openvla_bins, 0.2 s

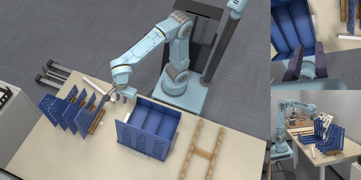R -76 41 1130, -9 68 73, -91 -35 21, 24. Base. Camera 1252, -1 -51 -86

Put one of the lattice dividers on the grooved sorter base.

99 127 121 101 118 133 84 128 128 128
